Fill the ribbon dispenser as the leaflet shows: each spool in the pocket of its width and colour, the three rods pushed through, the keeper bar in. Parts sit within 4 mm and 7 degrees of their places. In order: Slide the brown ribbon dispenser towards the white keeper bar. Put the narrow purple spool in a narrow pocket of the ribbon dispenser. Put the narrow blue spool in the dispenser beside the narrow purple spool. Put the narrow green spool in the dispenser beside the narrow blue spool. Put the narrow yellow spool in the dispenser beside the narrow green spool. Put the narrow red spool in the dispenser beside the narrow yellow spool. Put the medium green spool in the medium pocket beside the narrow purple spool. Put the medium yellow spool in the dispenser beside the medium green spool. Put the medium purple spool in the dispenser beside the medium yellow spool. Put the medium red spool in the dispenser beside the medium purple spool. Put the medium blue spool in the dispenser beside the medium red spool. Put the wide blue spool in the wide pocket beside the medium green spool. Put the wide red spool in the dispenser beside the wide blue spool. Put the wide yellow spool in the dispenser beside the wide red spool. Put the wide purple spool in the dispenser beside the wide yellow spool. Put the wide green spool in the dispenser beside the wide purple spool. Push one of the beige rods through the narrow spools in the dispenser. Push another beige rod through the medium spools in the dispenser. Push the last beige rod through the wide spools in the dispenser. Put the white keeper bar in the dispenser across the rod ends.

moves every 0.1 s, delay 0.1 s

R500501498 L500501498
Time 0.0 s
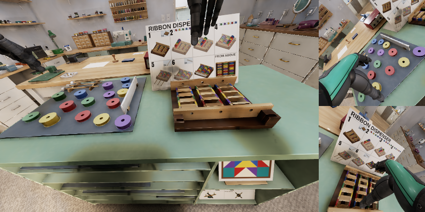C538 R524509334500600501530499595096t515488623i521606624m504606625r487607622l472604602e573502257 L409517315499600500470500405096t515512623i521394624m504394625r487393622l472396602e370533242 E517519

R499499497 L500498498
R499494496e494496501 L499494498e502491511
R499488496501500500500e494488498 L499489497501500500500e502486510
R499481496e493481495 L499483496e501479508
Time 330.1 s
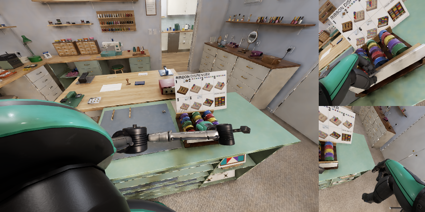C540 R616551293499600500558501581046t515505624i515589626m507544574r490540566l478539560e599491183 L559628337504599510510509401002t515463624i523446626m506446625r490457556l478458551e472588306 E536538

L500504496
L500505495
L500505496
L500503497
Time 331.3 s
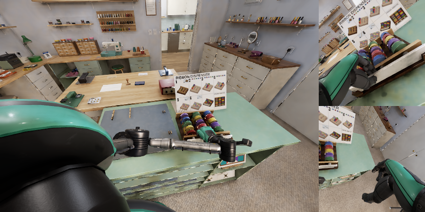C540 R616551293499600500558501581046t515505624i515589626m507544574r490540566l478539560e599491183 L559633335501596528511528405002t515463624i523446626m506445625r490457556l478458551e474590303 E536538

L499504497505500501500
hold
Lt502482493i498512495
hold
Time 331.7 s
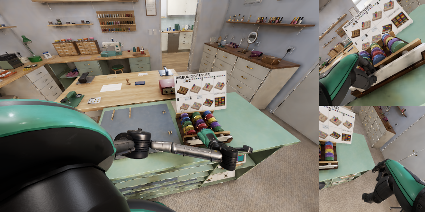C540 R616551293499600500558501581046t515505624i515589626m507544574r490540566l478539560e599491183 L559634335501594534510534406002t515462624i523445626m506445626r490457556l478458551e475591302 E536538

Lt501486496i499509497m500507497
Lt500495499i499503499m500503499
Lt500501500i499499500m500499500
Li499499500
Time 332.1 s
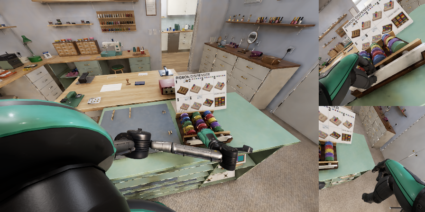C540 R616551293499600500558501581046t515505624i515589626m507544574r490540566l478539560e599491183 L559634335501594534510534406004t515463624i523444626m506444626r490457556l478458551e475591302 E536538

Lt500502500i499499500m500498500
Lt500502500i500498500m500498500
Lt500506499i500493499m500493499r500501501l500501501
Lt500512500i500487500m500486499r500500503
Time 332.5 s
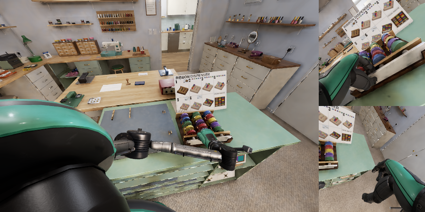C540 R616551293499600500558501581046t515505624i515589626m507544574r490540566l478539560e599491183 L559634335500594534510533406010t514466624i523441626m506442625r490457556l478458551e475591302 E536538

Li500488499m500483499r500501504l501502505
Lt501507501i501493500m500484501r501503505l501501504
Li501495499m500486501r500502506l501501506
Li501495500m500488502r500500504
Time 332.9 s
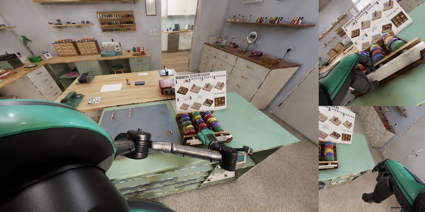C540 R616551293499600500558501581046t515505624i515589626m507544574r490540566l478539560e599491183 L559634334501594534510533406030t515477624i523432625m506432623r490460562l478460556e475591302 E536538

L499500502m500489503r500499503l500501504
L499492502i501496501r500500502l500500502
L499482502m500490504
L499473501
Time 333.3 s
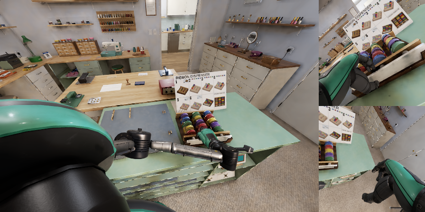C540 R616551293499600500558501581046t515505624i515589626m507544574r490540566l478539560e599491183 L559631335500594534510534406037t515477625i524428625m506422626r490460565l478461559e475590303 E536538

L498467496i500501500m500505500e508488509
L493465488i500502500m500508499e505490509
L487466480m500508499e502493507
L483471474e499506494
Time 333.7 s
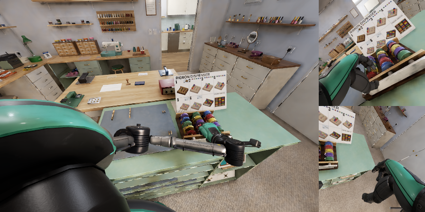C540 R616551293499600500558501581046t515505624i515589626m507544574r490540566l478539560e599491183 L556617331501594534510533406033t515477625i524429625m506428625r490460566l478461559e473588306 E536538

L482474471m500502500e499527465
L483481475e500533453
L485488482500499501500e502524461
L491494489e505510479
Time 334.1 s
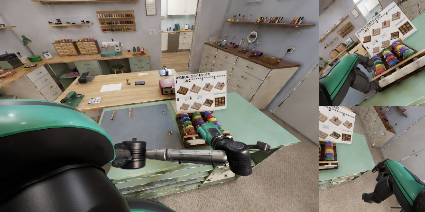C540 R616551293499600500558501581046t515505624i515589626m507544574r490540566l478539560e599491183 L550607322501594533510533406032t515477625i524430625m506430625r490460566l478461559e471599291 E536538

hold
hold
hold
L500500498
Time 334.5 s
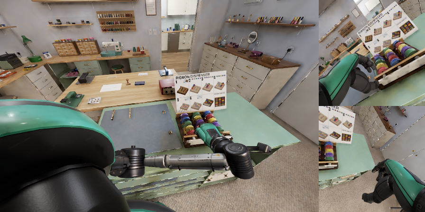C540 R616551293499600500558501581046t515505624i515589626m507544574r490540566l478539560e599491183 L549607321500594533510533406032t515477625i524430625m506430625r490460566l478461559e471600289 E536538

hold
hold
hold
hold
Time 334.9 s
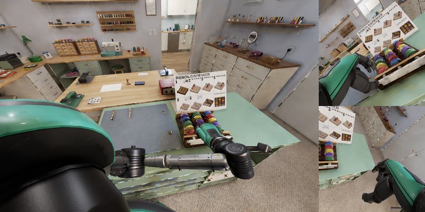C540 R616551293499600500558501581046t515505624i515589626m507544574r490540566l478539560e599491183 L549607321500594533510533406032t515477625i524430625m506430625r490460566l478461559e471600289 E536538

hold
hold
hold
hold
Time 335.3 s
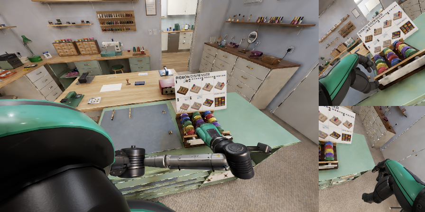C540 R616551293499600500558501581046t515505624i515589626m507544574r490540566l478539560e599491183 L549607321500594533510533406032t515477625i524430625m506430625r490460566l478461559e471600289 E536538

hold
hold
hold
hold
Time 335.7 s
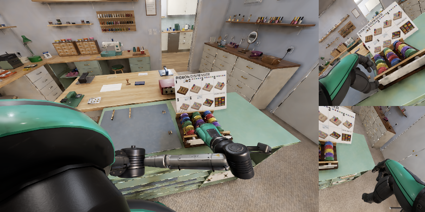C540 R616551293499600500558501581046t515505624i515589626m507544574r490540566l478539560e599491183 L549607321500594533510533406032t515477625i524430625m506430625r490460566l478461559e471600289 E536538

done
